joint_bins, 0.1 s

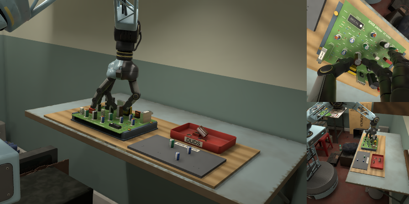R joints -5 50 32 85 -29 53 -82, 749 332 888, -2 2 -100, -60 80 3, 19, tips 0 -23 175, 30 94 176, 0 20 177, -30 95 176. Torso joints 478. Base. Camera -1 -534 1213, 71 66 -26, 69 -72 8

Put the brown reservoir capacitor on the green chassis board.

128 128 128 128 128 128 128 7 128 128 128 128 128 128 128 128 128 128 128 128 128 128 128 128
